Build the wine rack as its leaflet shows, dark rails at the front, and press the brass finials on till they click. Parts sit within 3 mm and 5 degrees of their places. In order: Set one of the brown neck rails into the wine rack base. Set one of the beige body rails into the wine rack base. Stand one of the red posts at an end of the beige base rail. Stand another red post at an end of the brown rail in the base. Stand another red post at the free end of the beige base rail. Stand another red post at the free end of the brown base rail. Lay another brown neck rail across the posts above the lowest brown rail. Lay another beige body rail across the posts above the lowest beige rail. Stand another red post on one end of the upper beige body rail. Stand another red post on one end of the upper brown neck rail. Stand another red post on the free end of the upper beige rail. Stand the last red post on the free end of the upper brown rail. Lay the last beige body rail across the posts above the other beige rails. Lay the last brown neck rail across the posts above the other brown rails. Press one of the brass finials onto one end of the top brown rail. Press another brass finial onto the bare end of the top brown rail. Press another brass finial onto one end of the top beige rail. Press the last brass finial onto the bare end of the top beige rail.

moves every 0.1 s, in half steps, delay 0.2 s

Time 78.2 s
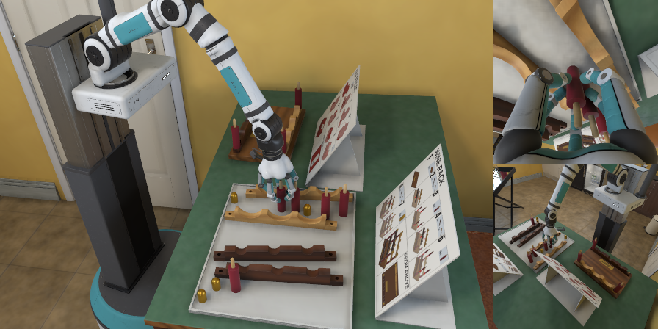C537 R514740533513599497597486478035t500475647i524492647m515521647r485521647l477492647e451596564

Rt500506497i491503495m494492495r506492495l510503495
Rt500517490i476508484m485479484r515479484l525508483
R496496500t500525482i466511473m479471473r522470472l535511472
R498480500t500523485i469510476m481474477r520473476l532510475
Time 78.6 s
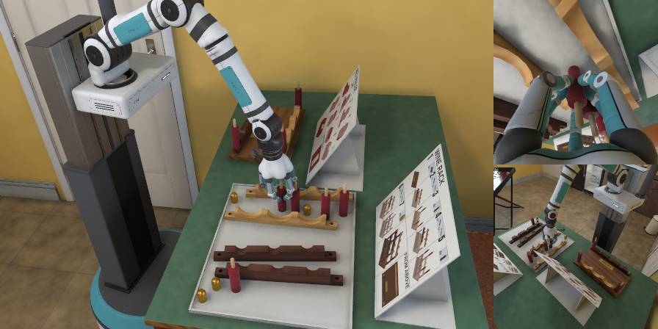C537 R514740533513599497597486478023t500481647i519494647m512516647r488516647l482494647e451596564

R498460500m481474477
R497434506t500524484i467510475m480472475r521471474l534511474
R496414516i467511474m479471474r521471473l534511473
R494404532
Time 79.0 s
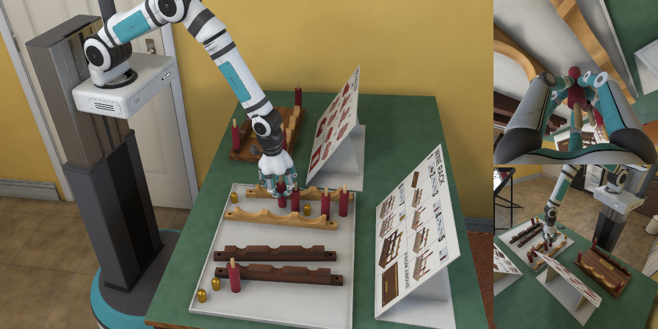C537 R514735533514599497597486478021t500482646i518494646m511515646r489515646l483494646e450594565

R493406547
R490418565
R491434581502500502500
R489454593
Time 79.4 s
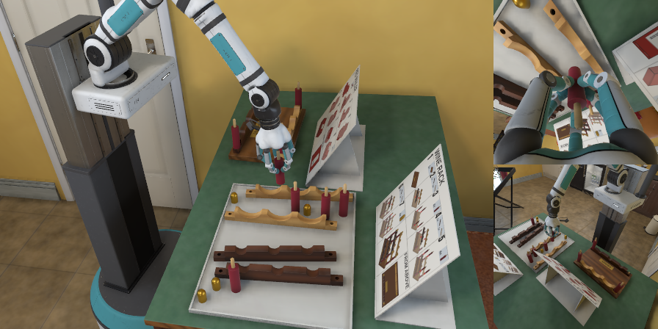C537 R513715541514599496597486478021t500482646i518494646m511515646r489515646l483495646e442580572

R489470599
R486482603
R486492605
R486500605502498502500
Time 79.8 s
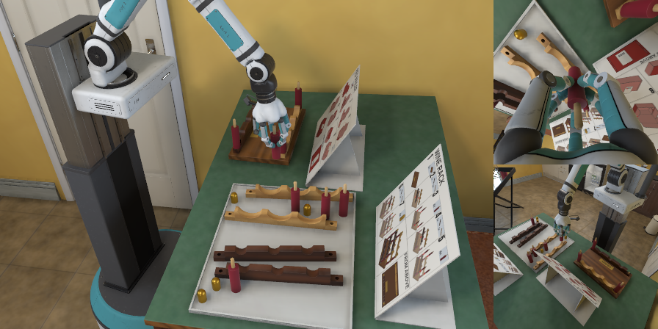C537 R511706562513599497597487478021t500482646i518494646m511515646r489515646l483495646e436571583

R486506605
R488510605
R486512605
R486512603
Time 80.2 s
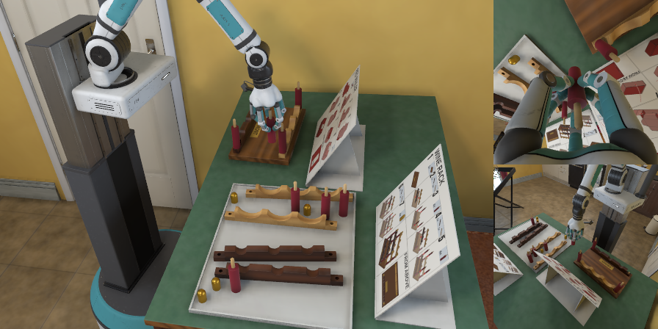C537 R508707585512599497597488479021t500482646i518494646m511515646r489515646l483495646e435567593

R486512603502500502500
R486512605
R488512605
R486510603
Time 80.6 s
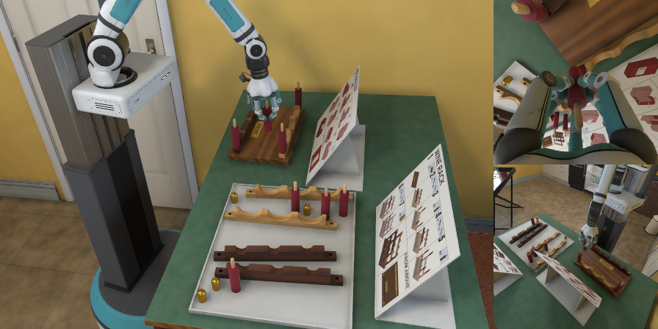C537 R506710608511599497597489479021t500482646i518494646m511515646r489515646l483495646e436568603

R486512603502498500500
R486512603
R486512605
R486510605500500502500
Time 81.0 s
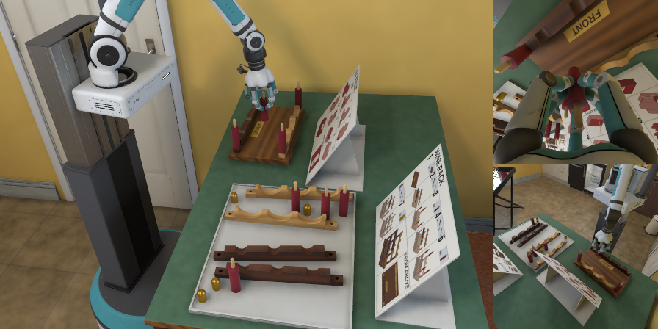C537 R504713631511599497597489479021t500482646i518494646m511515646r489515646l483495646e437570614

R486512603
R488512603
R488510605
R486510605502498500500
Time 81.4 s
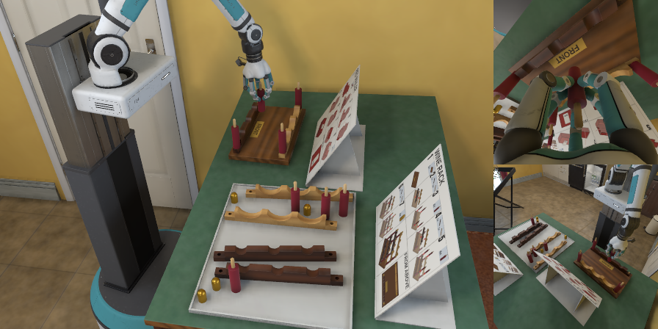C537 R501716653510599497597490479021t500482646i518494646m511515646r489515646l483495646e437574626

R486512603
R489512599502500500500
R488510591
R490506569502500500500
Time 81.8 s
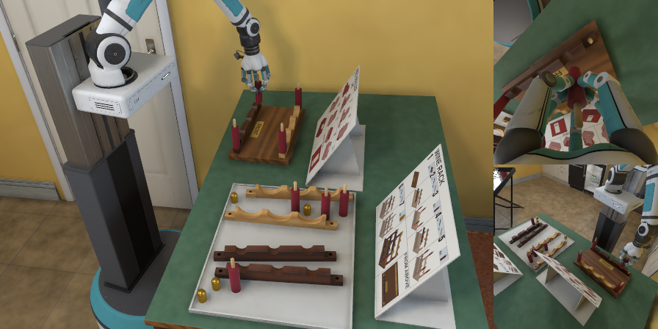C537 R499719676509600497597490480021t500482646i518494646m511515646r489515646l483495646e437579638

R493504547
R495500524
hold
hold
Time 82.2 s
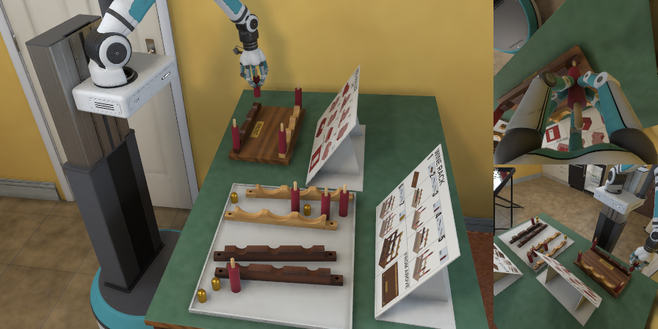C537 R498721691509600497598491480021t500482646i518494646m511515646r489515646l483495646e437585646

hold
Rt500524483i467510474m480472475
hold
hold
Rt500525483i466510473m479471474r522470472l535511472
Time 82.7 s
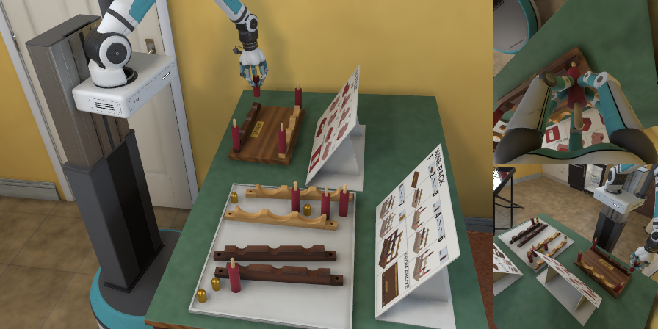C537 R498721691509600498597491480021t500482645i518494646m511515646r489515646l483495646e437585646

Rt500526482i465510472m479471473r522470471l536512471
Rm478470472r522469470l536512470
R498498498
hold
R496502498
R496508496500500498500
R496516498498500496500
R496520498
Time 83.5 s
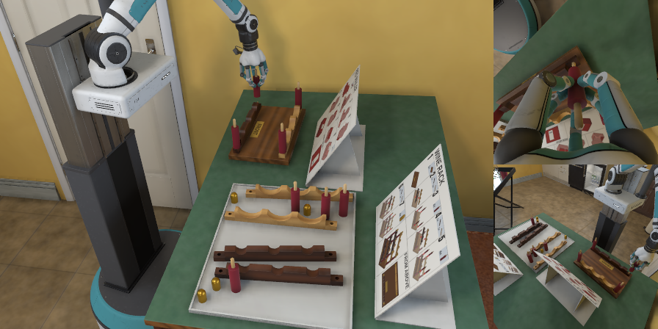C537 R498722690509600498597491480021t500482645i518494646m511515646r489515646l483495646e437585646

R496520498
R496518498
R498516500
R498514500
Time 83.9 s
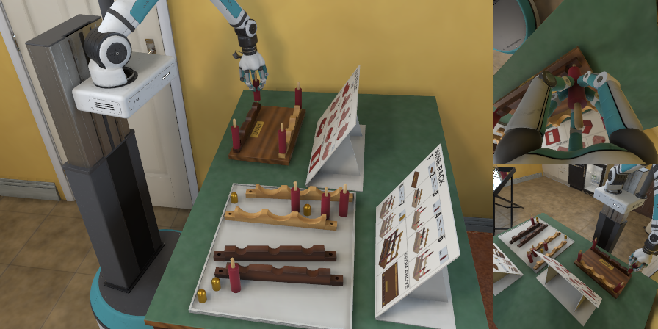C537 R497726690511599497597489480021t500482645i518494646m511515646r489515646l483495646e438587648

R498514498
R498512498
R498512498
R498512498
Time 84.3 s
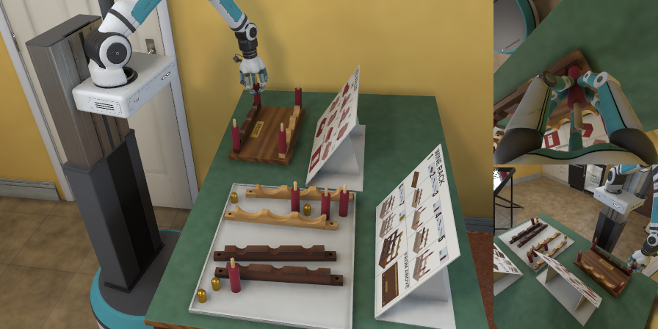C537 R497730690511599497597489480021t500482645i518494646m511515646r489515646l483495646e439590649

R498508498
hold
R496500498
hold
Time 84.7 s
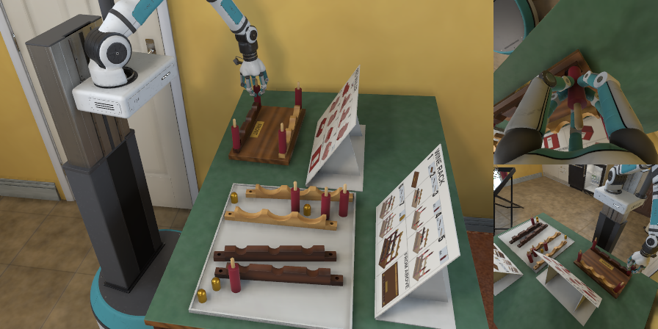C537 R497732690511599497597489480021t500482645i518494646m511515646r489515646l483495646e440592649

hold
Rt500518488i470509478m481474477r520472475l531510477
Rt500502499i497500500m493491495r507490494l504501499
Rt500467508i548484507m517524508r486520506l452484507
Rt500441505i584473491m533547505r465549504l415473491
Rt500439500i586473480m538553501r462553502l413472480
Rt500465495m527536494r475534497
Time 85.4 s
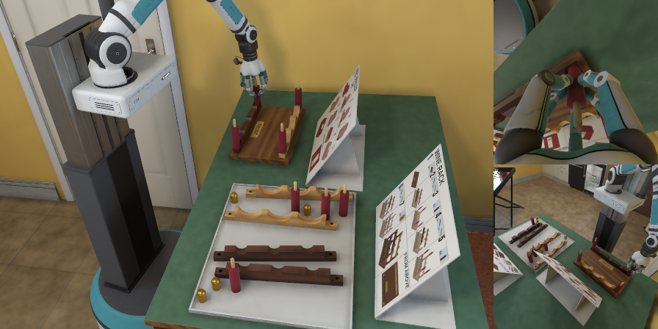C537 R497732690511599497597489480029t500474648i526491650m513517647r488516647l475492650e440591649

Rt500482495m514519494r486519494
Rt500491497i508497493m506508496l494498494
R498498500l497499497
Rt500497499
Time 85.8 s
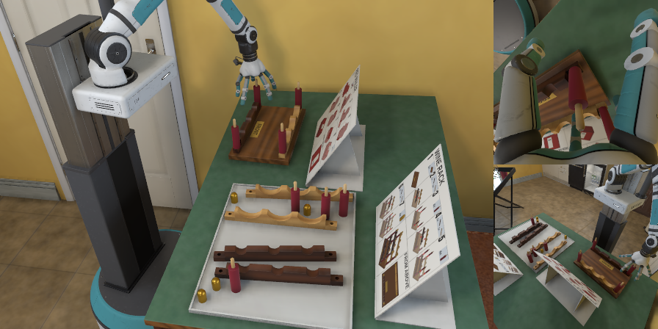C537 R497732690511599497597489480152t500415649i609464632m550569648r452567649l390464632e440592649

Ri501500499
R498488498t500505500m498497500r501498499
R498468498t500509500m496495500r503495499
R499442492t500511500m494493500r505493500
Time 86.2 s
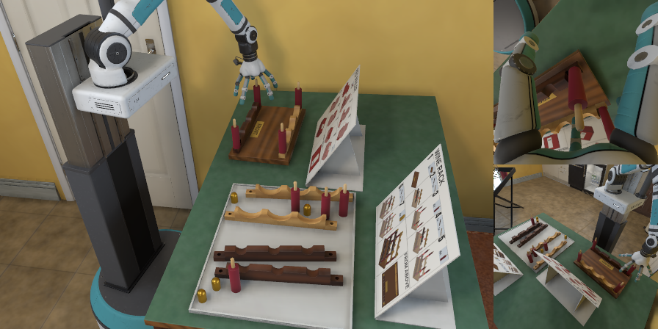C537 R497732690511599497597489480158t500409647i612463629m553572647r448572647l388463629e440592649

R498418484500502500500t500510500m494492500r506492500
R498406466500504500500t500508500m494491500r506492500
R500408446502506500500t500506500m494491500r506491500
R501422424502510502500t500505500m494491500r506491500
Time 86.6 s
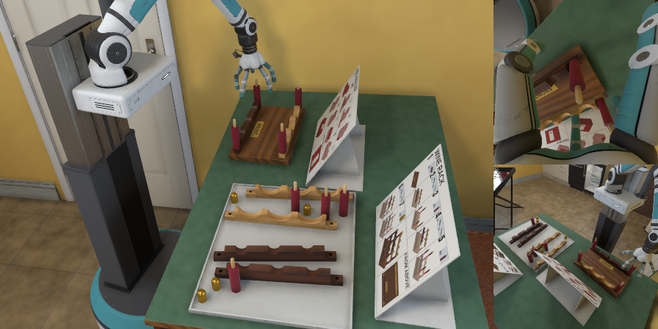C537 R498724689511599497597489480146t500419647i613463629m547566647r452566647l387463629e437584646

R503442406500512502500t500506500m494491500r507491500
R504462396500514502500t500507500m493491500r507491500
R502478392502516500500t500507500m493491500r507491500
R503492388502518500500t500508500m493491500r507491500
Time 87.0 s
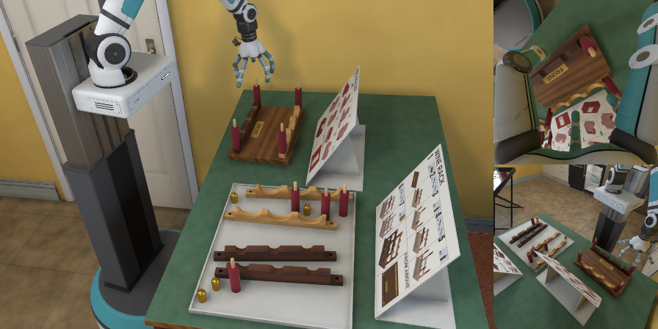C537 R498705673510599498596490473120t500429647i613463629m539553647r461554647l387463629e431572633

R501502387502520502500t500508500m493491500r507491500
R501508387500522502500t500508500m493491500r507491500
R503510388500522500500t500508500m493490500r507490500
R503512390502524500500t500509500m493490500r507490500
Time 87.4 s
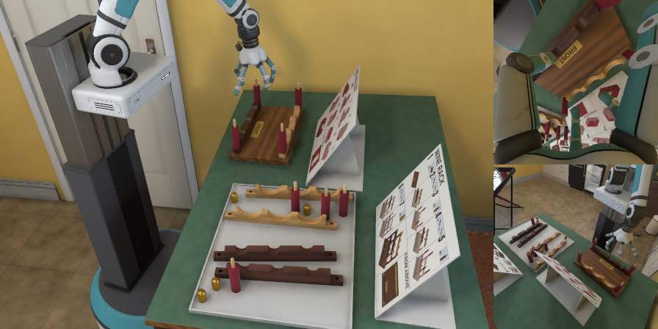C537 R499703650509600499591491460095t500439647i613463629m531543647r469543647l387463629e429566622

R501514389502524502500t500510500m493490500r507490500
R503514388502524502500t500510500m493490500r507491500
R503512388500526500500t500511500m497495500r506491500
R501512389500526500500t500511499m497495499r503495499
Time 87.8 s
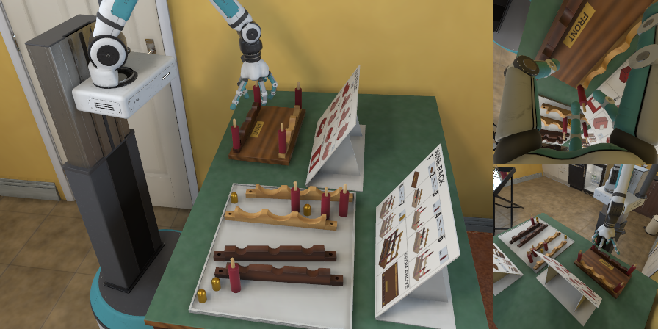C537 R500706626507600499583493445069t500450647i613463629m522531647r477531647l387463629e431565612

R501512389502526502500t500511499m497496499r503496499
R501514387502526502500t500511500
R503514388500526500500t500503499r502497499
R503514390500528500500t500513494i496501504m492489495r508489495l504501503
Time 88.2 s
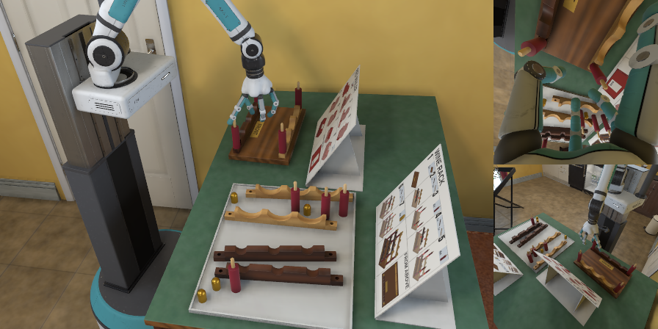C537 R500709605506600499573495432050t500462647i613463629m518525647r482524647l387463629e434566601

R503512390500528502500t500502500i501500500m500500501r500500501l500500499
R503512390500526502500t500502500i499500500m499499500r501499500l499500500
R501514389500526502500t500509497i498501502m495494497r504494497l502501502
R501514389502526500500t500499501i501500499m502503501r498503501l499500499
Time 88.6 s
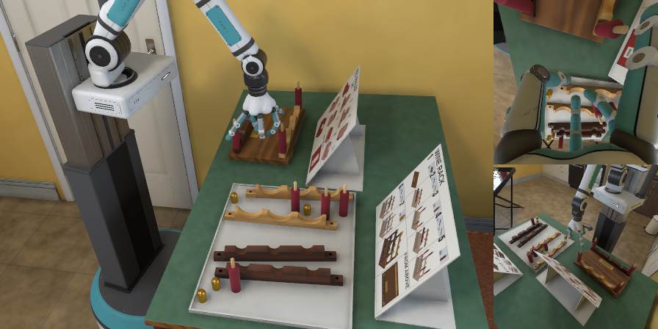C537 R502712577505600499555497417029t500475644i612464630m513518644r488517644l390464631e437570590

R503512388500526500500i504499496
R501512387500526502500i504499496
R501514389500524502500
R503514390500524502500
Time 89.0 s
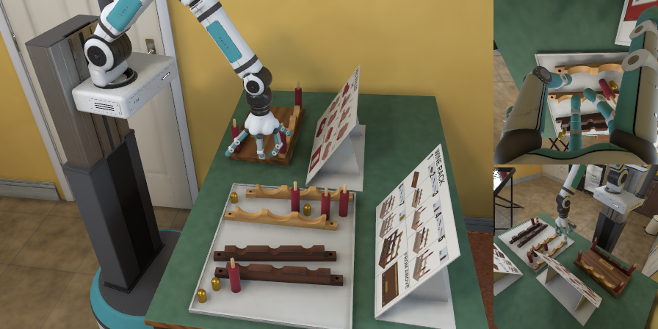C537 R502716553503600500538499408033t500474645i610464632m514520645r486519645l389464630e439575578

R503512390500524500500i503499497
R503512390500522500500
R501514389500520502500i504499496l500500501
R503518390500520502500
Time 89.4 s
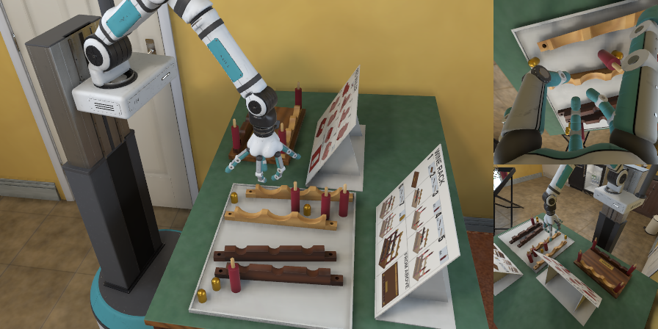C537 R503719529502600500521500402039t500472646i610464632m516522646r484522646l388464629e441583566

R503520390498518500500l500500501
R502526392498516500500
R502532396500516500500
R501542403500514500500l499499499
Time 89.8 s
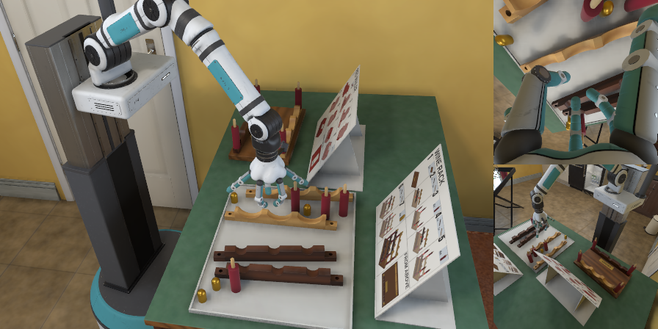C537 R504723505501600501506501400039t500472646i611464631m516522646r484522646l387463629e443594553

R502554414498510500500l498499498
R501558438498506500500
R500550468498504500500l499500499
R499532492
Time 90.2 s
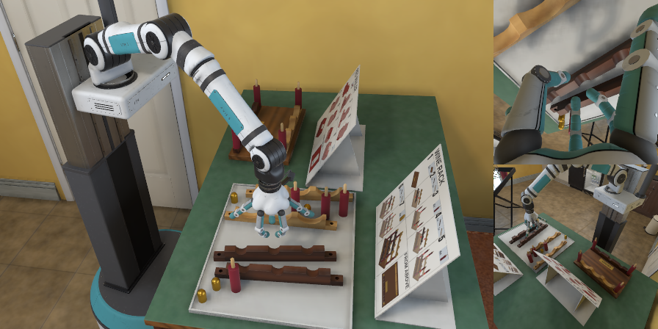C537 R505730486500600501496501400039t500472646i611464631m516522646r484522646l388464630e444613542

R500514500
hold
hold
hold
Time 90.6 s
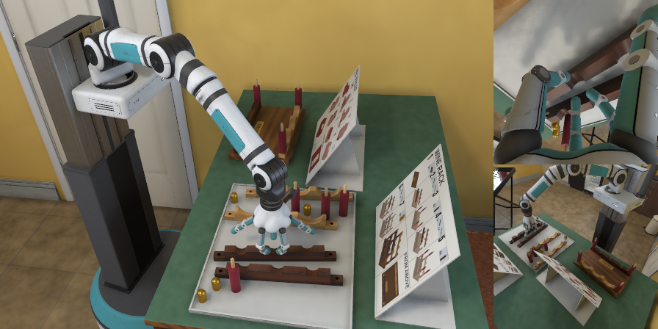C537 R505740479500600501494501400039t500472646i611464631m516522646r484522646l387463629e444622540

hold
hold
R498498504
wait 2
R500496502
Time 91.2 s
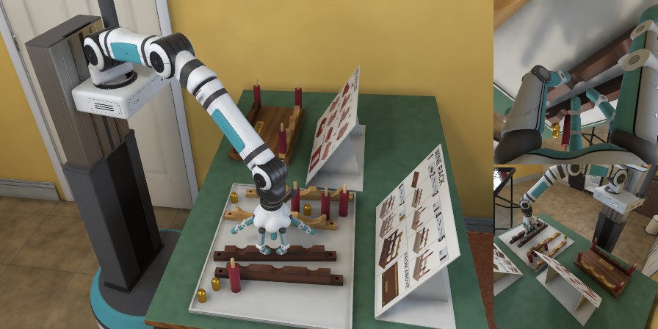C537 R505740480500600500494500400039t500472646i611464631m516522646r484522646l387463629e444622540

hold
R498500502
R498510502
R500522502
R500532500
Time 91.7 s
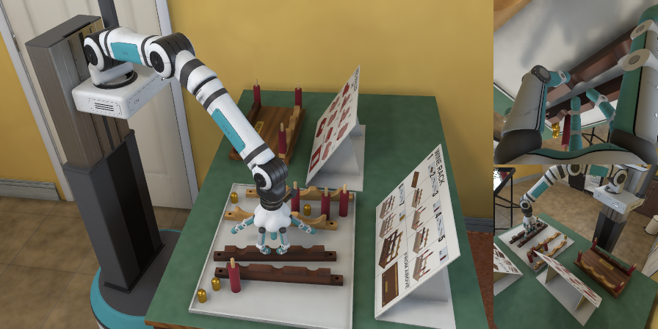C537 R505740480500600500494500400039t500472646i611464631m516522646r484522646l387463629e444622540

R500534500
R498528502
R498520502
R498510502
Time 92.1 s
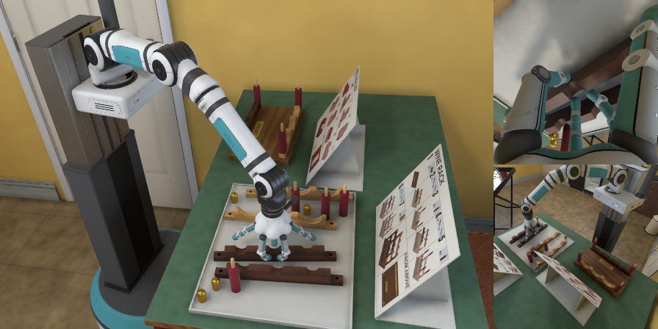C537 R505748480500600501494500400039t500472646i611464631m516522646r484522646l387463629e445627539

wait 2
R498498502
Rt500501500i502499498m499499500r501499500
Rt500504500m497496500r503496500
Rt500507500m495493500r505493500
Rt500510500m494491500r506492500
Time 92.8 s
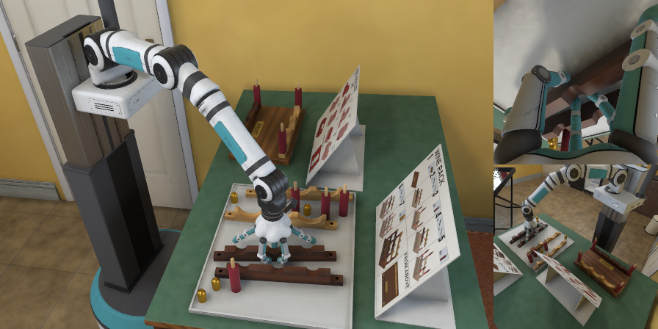C537 R505750480500600500494500400039t500472646i611464631m516522646r484522646l387463629e445630539

Rt500510500m497496500r503496500
Rt500499500m499499499r501499499
Rt500512492i500499500m493489493r507489493l503501503
Rt500523483i497501503m487480485r513480485l506502505
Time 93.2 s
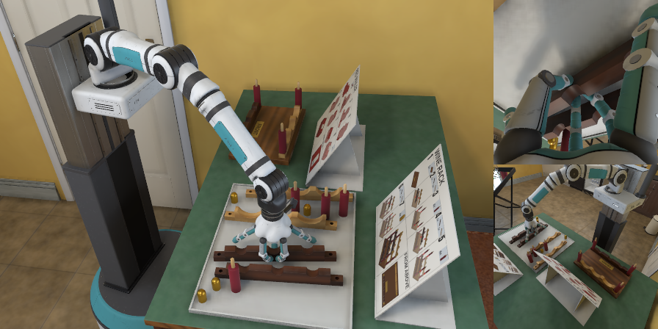C537 R505750480500600500494500400024t500480647i611464631m511516648r489516647l387463629e445629539

R498494502t500531477i494502505m483475480r517475480l506502505
R498476502t500531476i493503506r515475480l506502505
R500454502t500531476i494502505m488476481r512475481l506502505
R499426506i494502505m489475482l506502505
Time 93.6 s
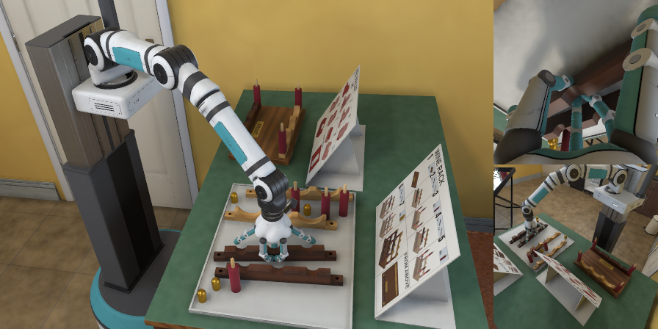C537 R505750480500600500494500400018t500481645i609465633m507515645r493515645l392465634e445629539

R496404514i494502504l506502504
R495392524500498500500i497501502m490475482r511474482l506502504
R496392538500494500500i498500501
R494400556500492500500i496501502m490474482r510474481l505502503
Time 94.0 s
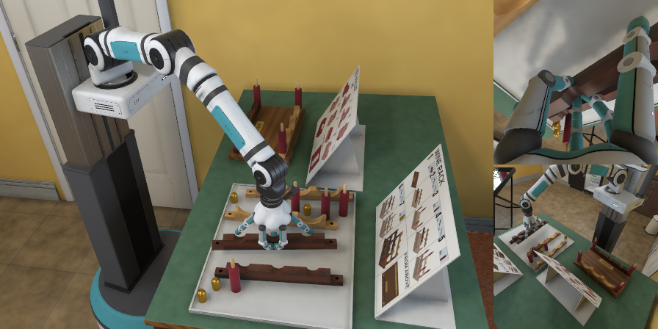C537 R505739481500600500494500400018t500481645i602467638m507515645r493515645l398467638e444617541

R492410570500490502500
R490424583502486502500i496501502m491474482l504501502
R489438595502484500500i496501502r510473481l503501502
R488456603502480500500i496501502r509473481l503501501
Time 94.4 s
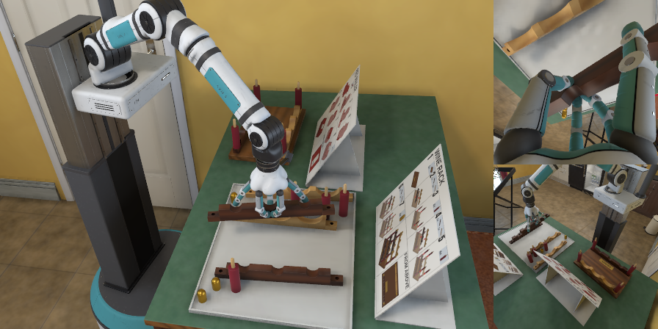C537 R504717490500600500498500400018t500481645i597468641m507514645r493514645l404469642e440596549

R487470609500478500500
R487482611500476500500i497501502m492474482
R485490611502474500500i497501501r508473481l502501501
R485494611502472502500
